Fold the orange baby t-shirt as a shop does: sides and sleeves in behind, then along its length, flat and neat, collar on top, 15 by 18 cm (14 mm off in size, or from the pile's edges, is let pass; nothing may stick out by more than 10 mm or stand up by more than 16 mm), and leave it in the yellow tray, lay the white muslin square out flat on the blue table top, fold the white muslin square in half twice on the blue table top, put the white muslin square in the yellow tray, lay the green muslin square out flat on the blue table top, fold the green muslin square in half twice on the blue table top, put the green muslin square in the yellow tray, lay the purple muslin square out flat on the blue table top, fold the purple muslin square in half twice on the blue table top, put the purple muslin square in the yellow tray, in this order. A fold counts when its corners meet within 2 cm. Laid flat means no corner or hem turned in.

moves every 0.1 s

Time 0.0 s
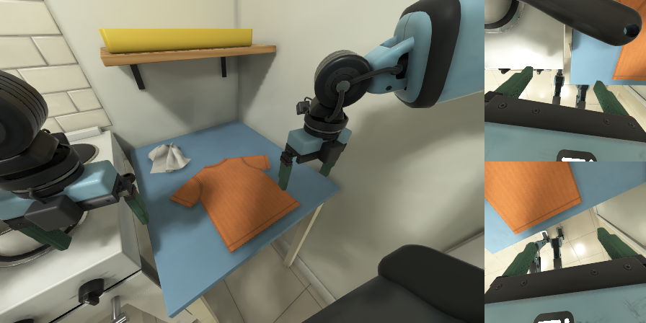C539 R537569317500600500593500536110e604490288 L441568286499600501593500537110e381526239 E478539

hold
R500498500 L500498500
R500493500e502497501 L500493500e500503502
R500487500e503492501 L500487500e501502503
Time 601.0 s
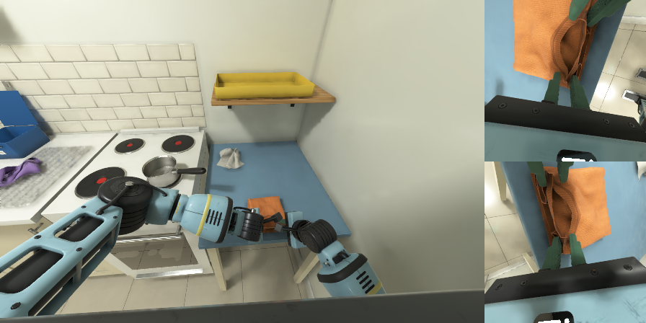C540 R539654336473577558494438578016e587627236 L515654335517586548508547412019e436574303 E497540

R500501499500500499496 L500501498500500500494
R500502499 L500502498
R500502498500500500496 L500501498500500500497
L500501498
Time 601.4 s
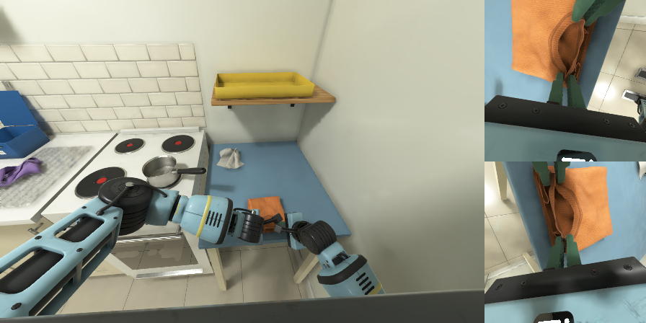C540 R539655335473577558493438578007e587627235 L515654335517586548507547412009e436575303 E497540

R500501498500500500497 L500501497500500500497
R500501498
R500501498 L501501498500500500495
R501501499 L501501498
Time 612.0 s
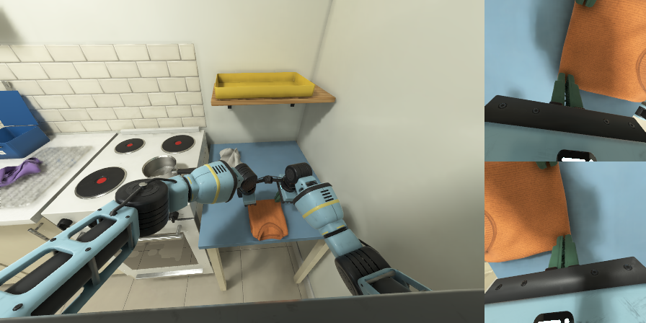C540 R540652364481596519491479597002e573613281 L511652362516596522508521403004e447575302 E497540

R500504500 L500504500
hold
L500500500500500500497
hold
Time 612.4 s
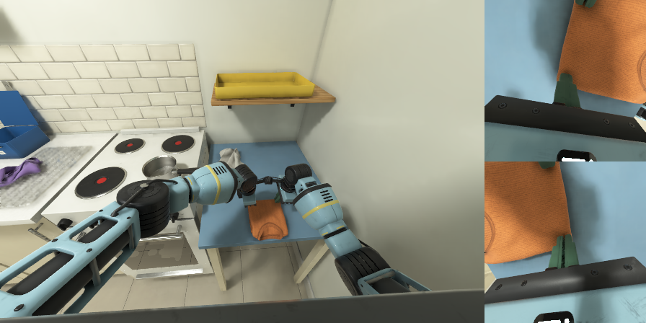C540 R540653364481596519492479597002e573613281 L511653362516596522508521403000e447576302 E497540

L500500500500500500506
hold
hold
R500502500 L499502500
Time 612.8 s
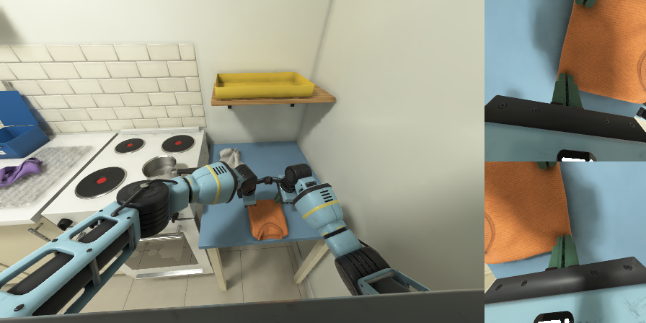C540 R540653364481596519492479597002e573613281 L511653363516596522508521403002e447576302 E497540

R500505500 L500504500
R500507500 L500507500
R500508500 L500507500
R500509500 L500508500
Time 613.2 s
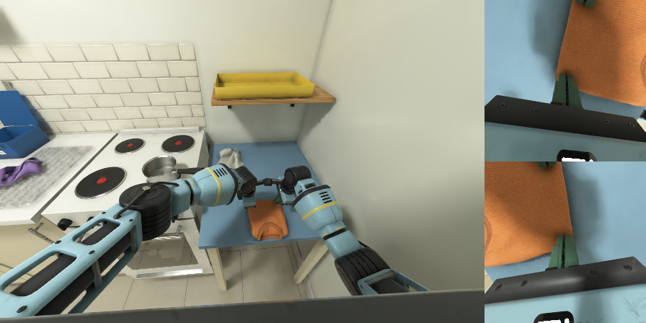C540 R540655364481596519492479597002e573613281 L511655363516596522508521403002e448577301 E497540

R500509500 L500508500
R500507500 L501507500
R500506499 L500505500
L500503500
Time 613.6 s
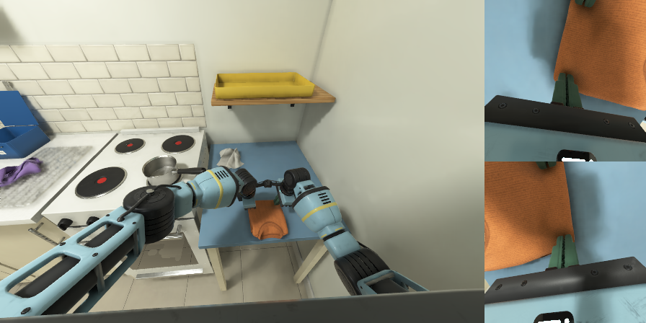C540 R540658365481596520492479597002e573614281 L511658363516596522508521403002e450579301 E497540

hold
hold
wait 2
R501500500 L500498500
R501495500 L500493500e497492504
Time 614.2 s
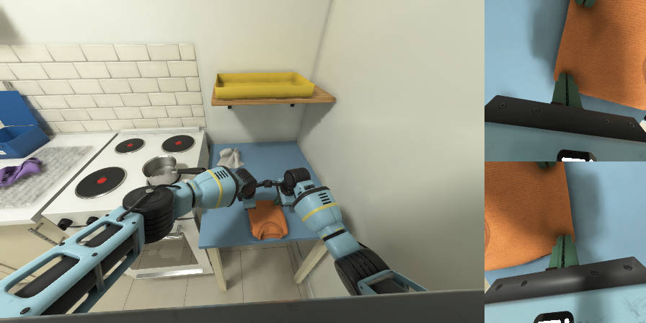C540 R540657364481596519492479597002e573614280 L511657362516596522508521403002e450579301 E497540

R500490500 L500488501
R500486501 L499485501
R500485501 L500485500
R500486500500500500506 L500486500500500500506
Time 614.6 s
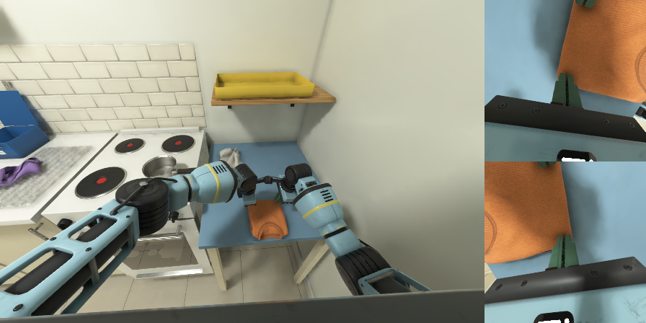C540 R540653364481596519492479597002e573613281 L511652363516596522508521403002e447575303 E497540

R500488498501500500500 L500488499501500500500
R500490495502500501511 L500490496502500500511
R499491491505500501500e503510487 L502492491505500500500
R500491488508500502511e505514480 L502492488508500500510
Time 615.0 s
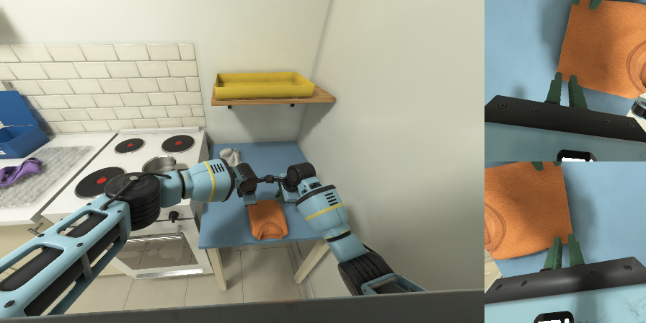C540 R540647361480595525492473596020e575615278 L511647360516595528508527404020e443571304 E497540

R500493484509500502500 L502493484510501500500
R500494483511500502509 L502494482511501500509
R500496482511500502500 L503496481511501500500
R500497482511499502507 L504497482510500500507
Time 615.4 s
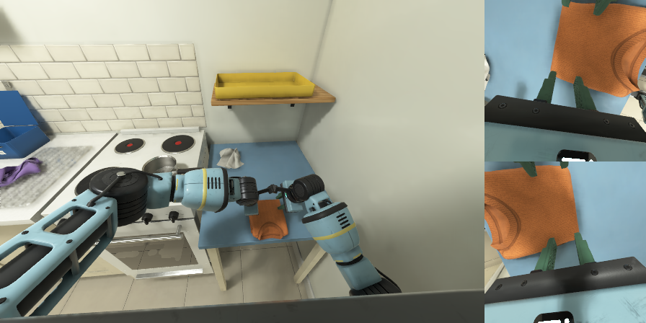C540 R540645354477589539493458591039e579621266 L512644352516589542507542409039e436569305 E497540

R500498485510499502500 L503498485509500500500e495498500
R499499488507500501500 L502499487508500500500e497498500
R500499493504500501500 L501499493
L500500498501500500500
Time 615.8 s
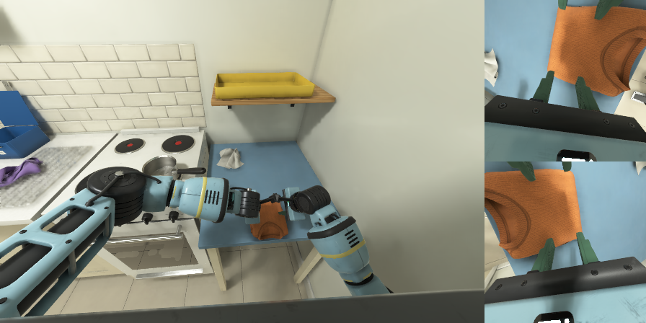C540 R539644350475585547493450586040e582624257 L513644348516585550507550414040e435568305 E497540

hold
hold
hold
hold
R500499493501500499508 L501499493502500500509
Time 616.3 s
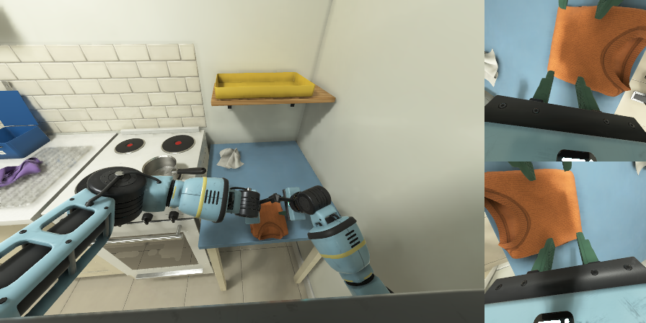C540 R540644350475585547493450586040e582624257 L513644348516585550507550414040e435568305 E497540

R500498485503501499521 L502498485503499501521
R501497479505501499500 L503497479504499502500
R501497476506501498514 L503496476505499503513
R501497475505502498500 L503496474505499503500
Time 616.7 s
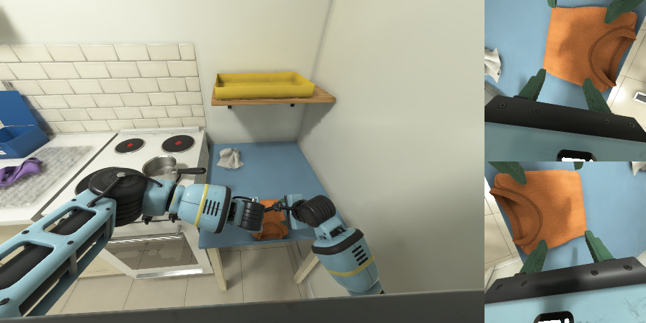C540 R540643342477582553493445583074e584626248 L514643340514582556507555417074e435569305 E497540

R501498475505502498511e503505470 L503497474505499502511
R501498477506501499500e503504470 L503498476505498502500
R501499479506501499506 L503499479505498503506
R501500484505501499500 L502499485505499502500e511501499
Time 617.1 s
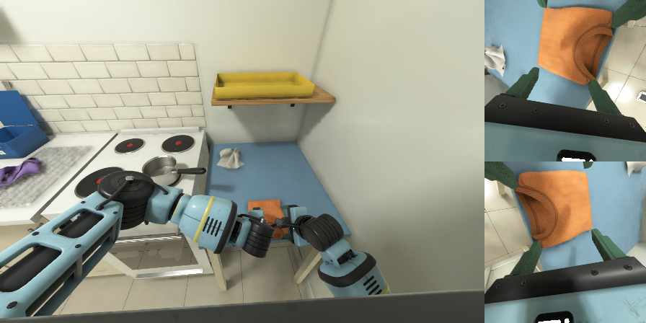C540 R540642331480578560494438578091e586628236 L515641330510578562507562421091e439571304 E497540

R500502490504500499503 L501501491504500501503
R500512495503500500500 L500511495504500501500
R501523497503500500500 L500523496503500501500
R501527498 L501527498
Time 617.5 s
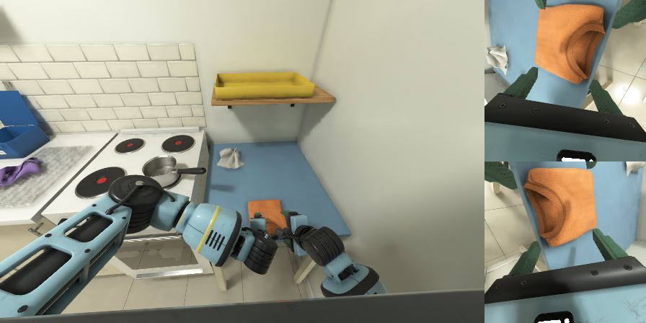C540 R540647329481574564494434575094e587628229 L515646327508574566506566425094e442575303 E497540

R500526498501500500500 L501526499501500500500
R500523499 L500523499
R500520499 L499520499e504510496
R500516500 L500516500e504506497
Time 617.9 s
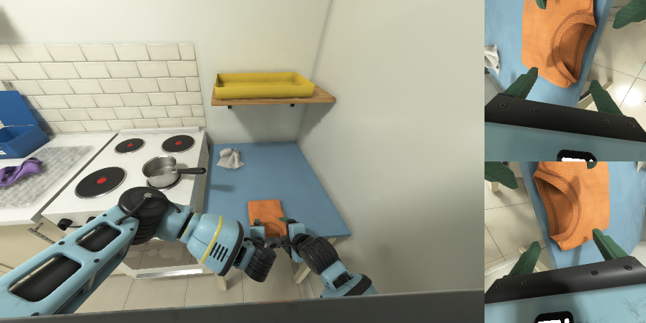C540 R541657328481574565494433574094e588627225 L515656327508574567506567426094e444581301 E497540

R500512500 L500512500
R500506500 L500506500
hold
hold
hold
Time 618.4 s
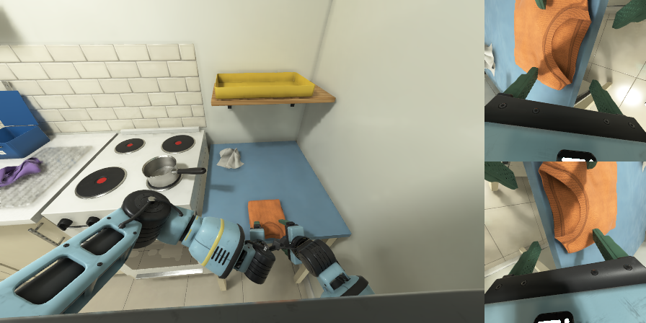C540 R540660328481574565494433574094e587627225 L516659327508574567506567426094e445582300 E497540

R500503500 L500503500
R500506500 L500506501
R500509500 L500509501
R500509500 L500509501
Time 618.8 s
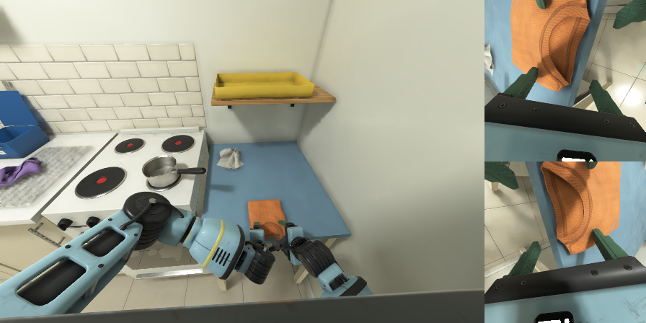C540 R540662328481574565494433574094e587628225 L515662327508574567506567426094e445584299 E497540

R500510500e496501496 L500510500
R500510500 L500510501
R500509499 L500509500
R500507499 L500507500
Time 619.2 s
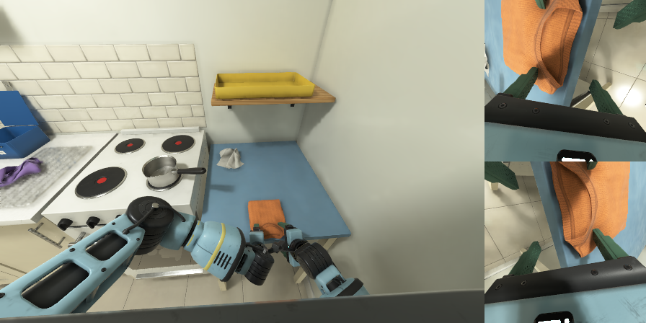C540 R540666329481574565494433574094e586628224 L516665328508574567506567426094e446586298 E497540

hold
hold
hold
R501502498500500500490 L500500499501500500490
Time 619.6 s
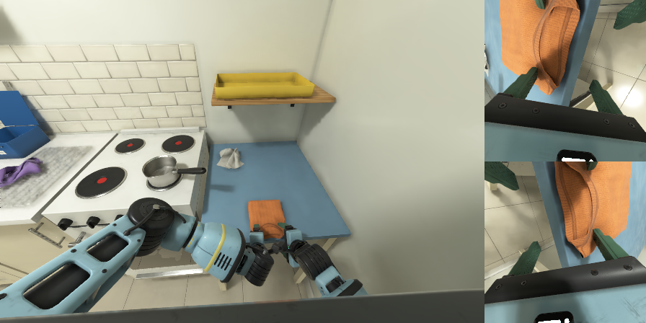C540 R540666329481573566494432573095e586628224 L516666328508573568506567426094e446587298 E497540

R501500497502500500480 L500499497502500500481
R501500496503500500500 L500499495502500500500
R501502494502500500490 L500501494502500500491
R501501495502500500500 L500500496503500501500
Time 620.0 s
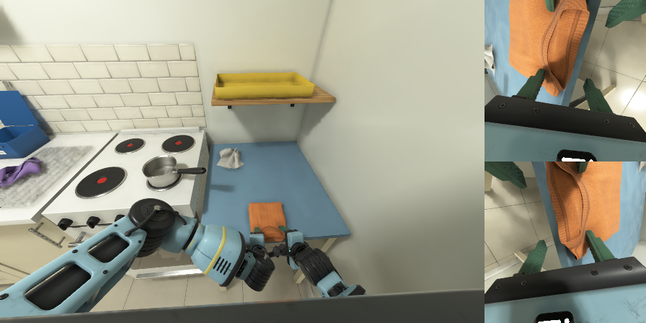C540 R540665328480569570494428569071e586627220 L516665327509570571506571430071e446587297 E497540

R501502495502500500492 L500501496503500501492
R501502496503500500500 L500500497503500500500
R501503496502500500492 L500501495503500500493
R501501496503500500500 L500500496504500501500
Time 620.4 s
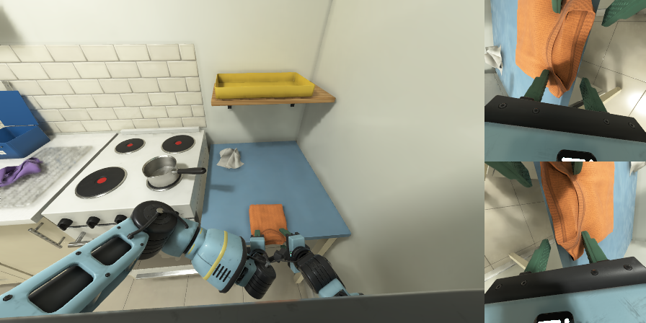C540 R541664327480564574495424564056e586627217 L516664326508564576506576435056e448588296 E497540

R501502495503500500493 L500500496504500501493
R500502496503500500500 L500499497504500500500
R501503497503500500493 L500501496504500500494
R501502497504500500500 L500500497504500501500e499508495
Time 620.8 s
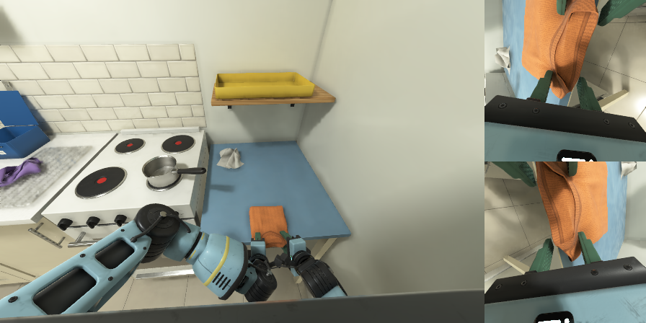C540 R540663326479559578495420559045e585626213 L516663325508559580506580440045e449590295 E497540

R501503496504500500494 L500501497504500501494e498511494
R501502497503500500500 L499500498504500501500
R501503497503500500494 L499500497504500501494
R500502497503501500500 L500499498504500500500
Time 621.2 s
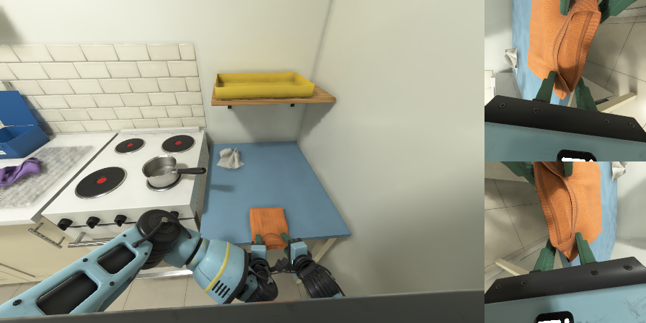C540 R541662325479552583496415552035e584626209 L516662324507553585504585447034e449593293 E497540

R500502496503501500493 L500501497504500500494e499509494
R501501497503500500500 L500500498504500501500e497511493
R501503497503500500494 L499500498503500501495e497510493
R501502497503500500500 L499499498503500501500
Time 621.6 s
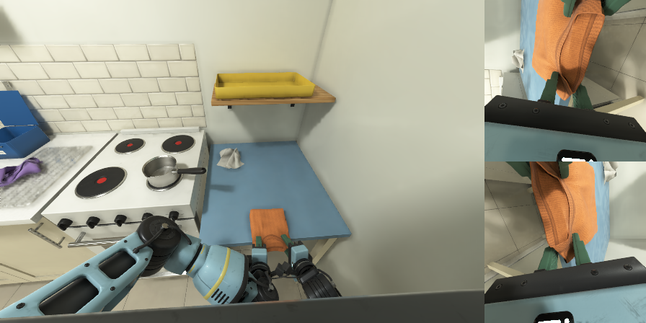C540 R541661324479547586496412547026e582625206 L516661323507547588504588452026e449596291 E497540

R501502497502500500494 L499500497503500500493
R501502497502500500500 L500500498503500500500
R501503497502500500500 L500501498503500501500e499507496
Le498507496
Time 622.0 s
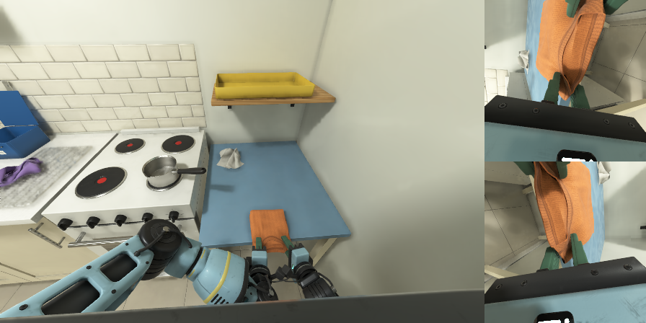C540 R541661323478541589497409542020e580625203 L516661322507542591503591458019e449598290 E497540

hold
hold
hold
R500502499499500500494 L499500500500500500496
R500501500499500500490 L499500500500500500491
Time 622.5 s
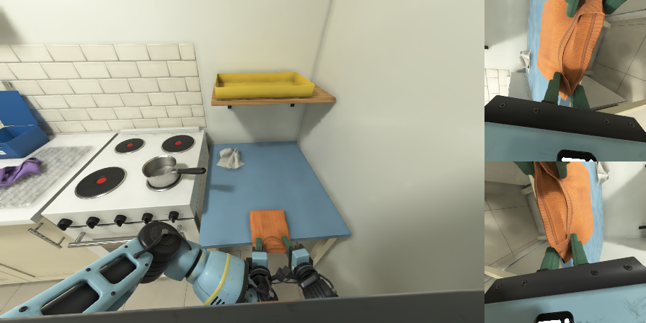C540 R541661323478541589497409541020e580625203 L516660322507541591503591459019e449599289 E497540

R501501500499500499490 L499499500
R501503499499500499496 L499501500499500500497
R501502500 L500500501
R501503500499501500495 L500500500500500500496
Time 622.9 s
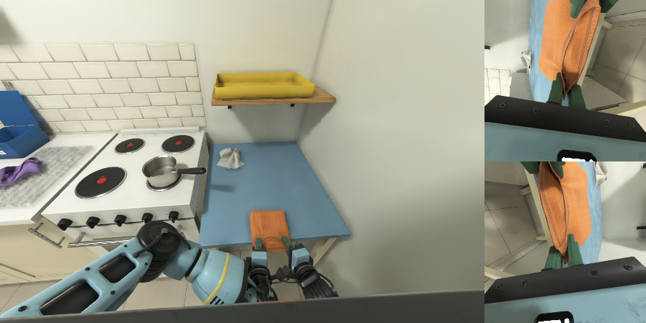C540 R541660323478540589496408540010e580625203 L516660322507541591503591459010e449598289 E497540

R501502500
R501502499 L499500500
hold
R501501500 L500500501
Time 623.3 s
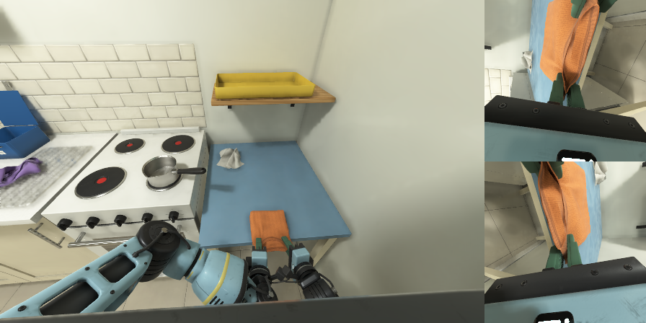C540 R541659323479540589497408540008e579625203 L516659322507540591504591460008e448598290 E497540

L500500500
hold
hold
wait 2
R500499500 L500497501
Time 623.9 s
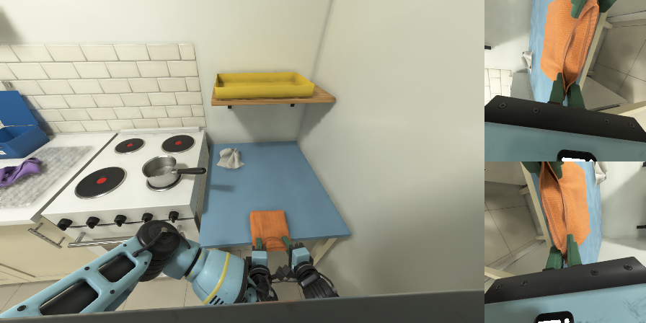C540 R541659323479540589497409540008e580625203 L516659322507540591503591459008e448598290 E497540

R500495501 L500493501499500500500
R500491502498501500500 L500490502498501500500
R500489502497501500500 L500489502497501500500
R500488503497501499500 L499488503497501500500
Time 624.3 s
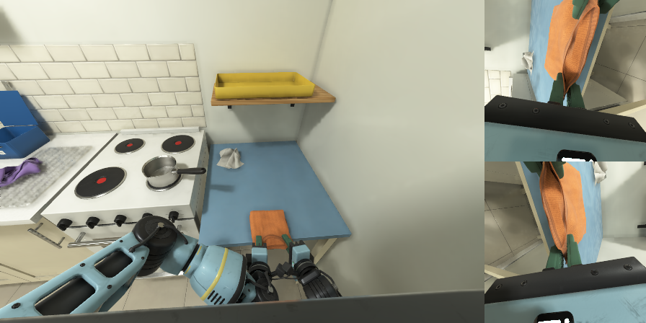C540 R541656324480542589497409542008e581625204 L516655323508542590503591458008e446596292 E497540

R500487504497501499500 L499488504497501500500
R500486506497501500500 L500487505498501500500e495488508
R500485506497501500500 L500486505497501500500e496487508
R500485507497501500500 L499485507497500500500e494487508
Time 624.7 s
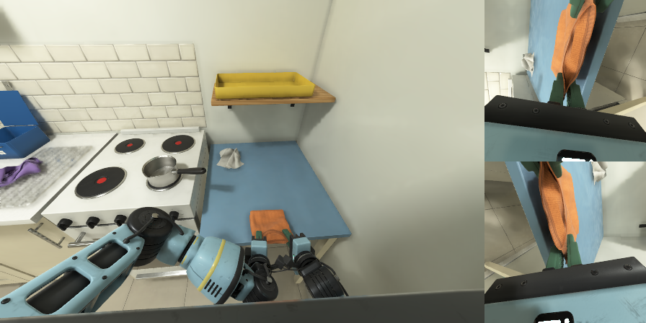C540 R541649326481546587497412547008e582626208 L516649325509546588502588453008e444591295 E497540

R499485509497500500500 L499485509496500499500
R499485511496500500500 L499485511496500499500
R499484513496500500500 L499485513496500500500
R499484515496500500500 L499485514496500500500
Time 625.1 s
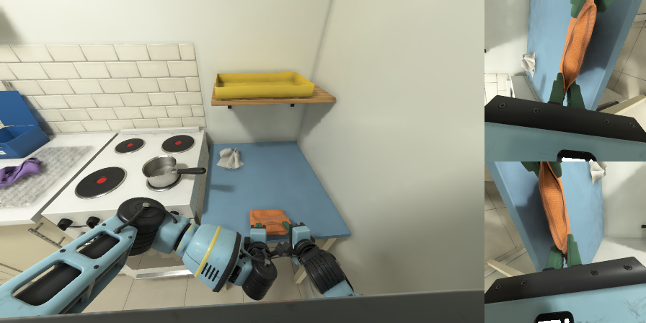C540 R540643330481551584497414551008e584627215 L515642329509551585503586448008e441586298 E497540

R499484516496500500500 L499484515496500500500
R499483516496500500500 L498484516496500500500
R498483516496500500500e495503526 L498484516496500500500
R498483516496500500500e493503527 L498484516496500500500
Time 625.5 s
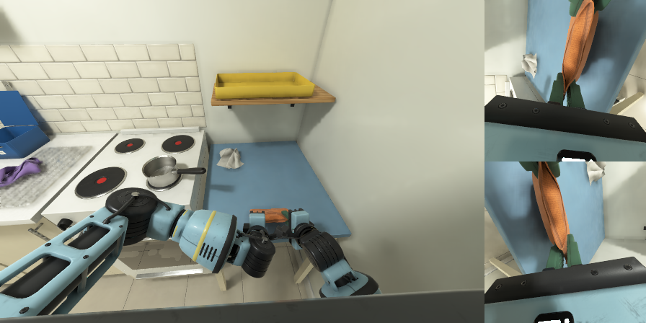C540 R540635337481556581497417556008e583629227 L515635336510556582503582443008e437580301 E497540

R498484516496500499500 L498483516497500499500
R497484516496500499500 L497485516497500500500
R496483517497500500500 L496483517497500500500e494483505
R497484516 L496484516
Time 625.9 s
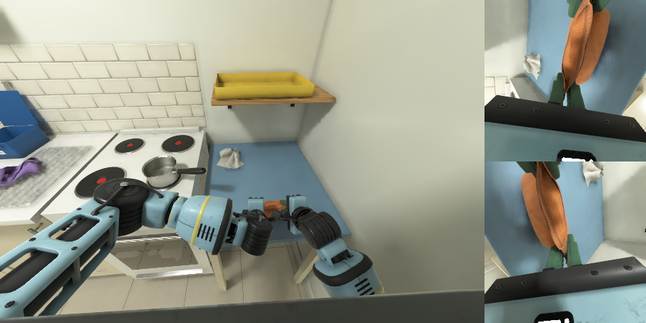C540 R539629343482560578496420560008e581629239 L514629342510559580503580440008e435574303 E497540

R497483514499500500500 L496483514499500500500
R496483513 L496484512
R496482512 L496483512
R496484511 L496483511
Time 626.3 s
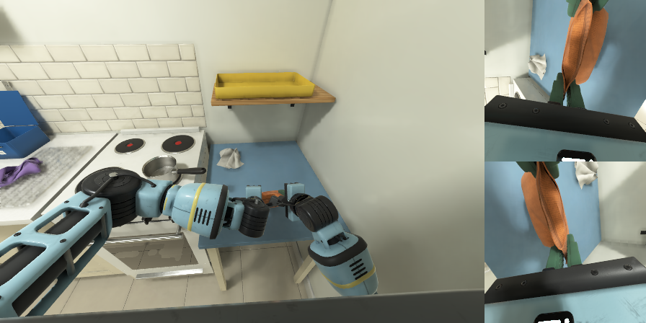C540 R537622349482561577496421561008e579628249 L512622348510561579503579439008e432569305 E497540

R496484510 L496483510
R495484509 L496485509
R495484508 L495485508
R496486507 L495486507
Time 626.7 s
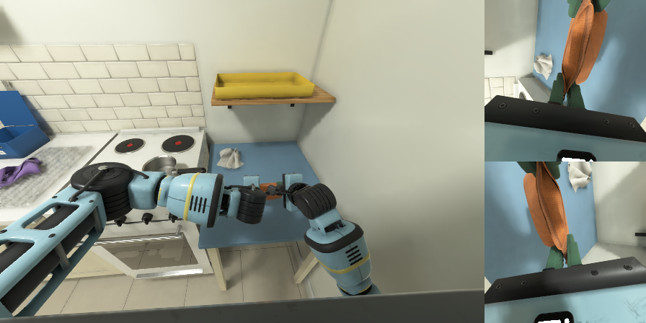C540 R535615353482561577496421561008e576626256 L510615352510561579503579439008e430565305 E497540

R496487506 L496487506e496489502
R496488505 L496488506
R496488505e491497511 L496489505
R497490504 L497490504
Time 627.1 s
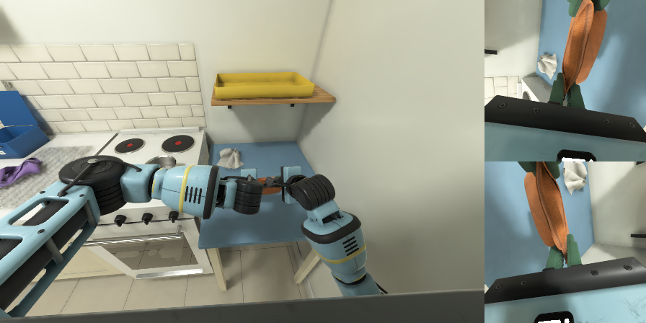C540 R533609356482561577496421561008e573624262 L508609355510561579503579439008e428561306 E497540

R498492503 L498492503
L499496501
hold
R500500500
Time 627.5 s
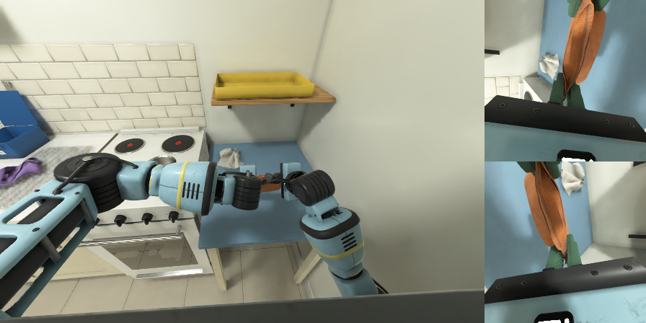C540 R533607357482561577496421561008e572624263 L508606355510561579503579439008e427560306 E497540

hold
hold
hold
hold
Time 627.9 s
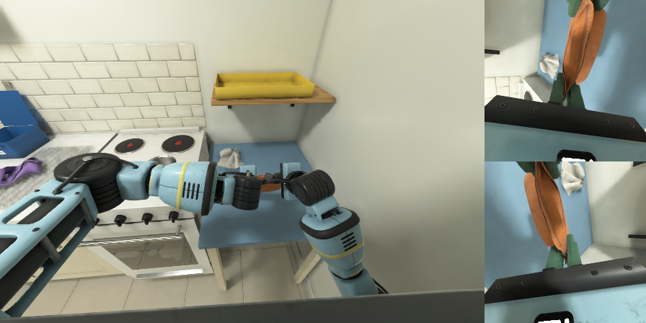C540 R533606357482561577496421561008e572624264 L508606355510561579503579439008e427560306 E497540

hold
hold
hold
R498495501 L498494501
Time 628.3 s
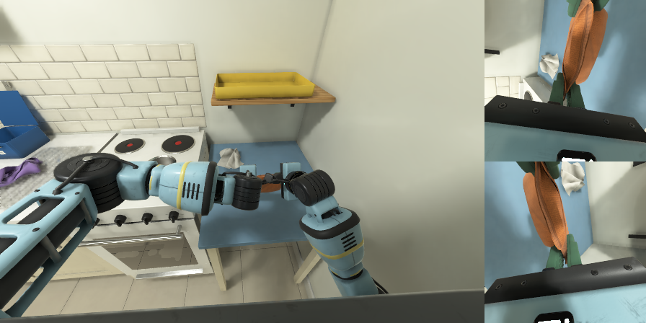C540 R533606357482561577496421561008e572624264 L508606355510561579503579439008e427560306 E497540

R496489501500501500500 L496489502
R495484502 L495484502
R495482502 L495483502
R495480502501500500500 L495480503501500500500
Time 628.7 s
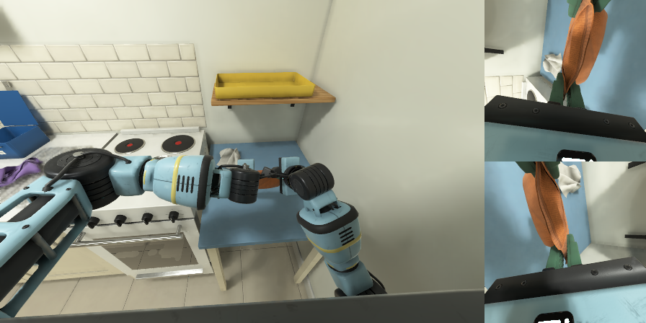C540 R531602357482561578497421561008e570622268 L506601356510561579503579439008e425557306 E497540

R494478502 L494478503
R493476503501501500500 L493476503501500500500e491484500
R492474503501501500500 L492475504501501500500e491482499
R492473503501501500500 L492473504
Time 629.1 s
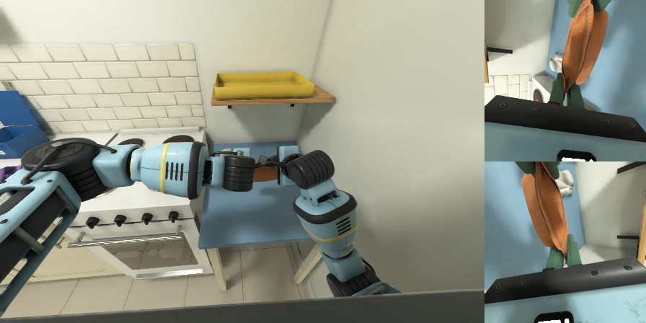C540 R528590358483559579497420560008e567618275 L503590357510559580503580440008e421550306 E497540

R491471503501501500500 L491470504501500500500
R491470504501501500500 L491470504502500501500
R491468504502501500500e484483521 L491468505
R490466504 L490467506501501500500
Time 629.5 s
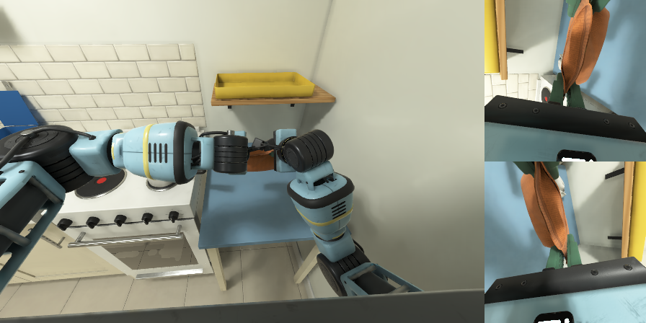C540 R525579360484558580498419558008e561611285 L500579359510558581502581442008e417543305 E497540

R490465505501501500500 L490466506501501500500
R490464505502501500500 L489464506502501500500e490480495
R489464505502501500500 L489464506e490479494
R489463505502501500500 L489463506502500500500
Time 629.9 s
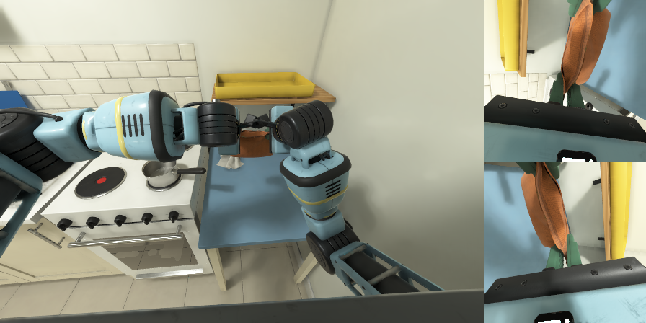C540 R520564361485556582498417556008e555600294 L495564361511556582501583444008e413535303 E497540

R489463505502501500500 L489463507502500500500
R489464505502501500500 L489464507502501500500
R489463506502501500500 L489463507502501500500
R489463506502501500500 L489463507502501500500
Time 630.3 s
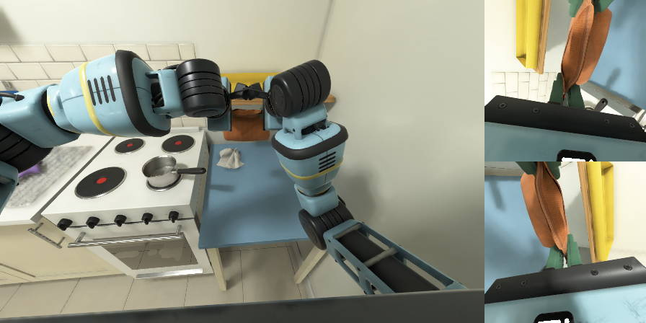C540 R515546364487553584499416554008e549588302 L490546364512553584501584446008e409529300 E497540

R489464506502501500500 L490464507502501500500
R490464505e485470510 L490465507e495483493
R490465505502501500500 L490465506502500500500
R490466505 L490466506502500500500
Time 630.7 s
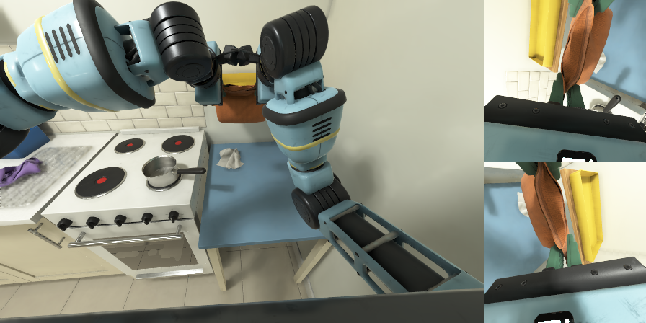C540 R511533366488552585500415552008e543574307 L486533367513552584500585448008e407522298 E497540

R490467506502501500500 L490468507502501500500
R491469506 L491469507502501500500
R491471505502501501500 L491470506
R491472505e498473504 L492472506502500500500
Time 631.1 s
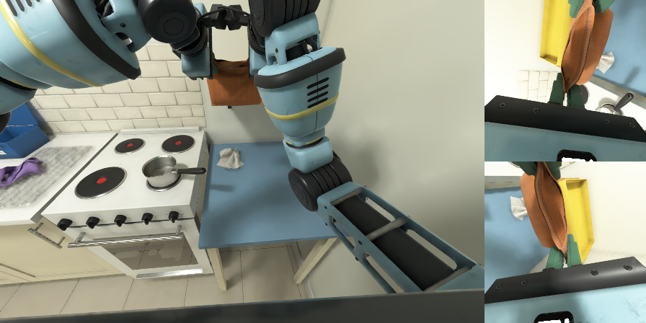C540 R507518369489550586501413550008e540562309 L482517370514550586500587450008e407517296 E497540

R492473505502501500500e503472505 L492474505502501500500
R494475505e502474503 L493476505
R494478504502500500500 L493478505501500500500
R494479503502500500500 L494479504502500500500
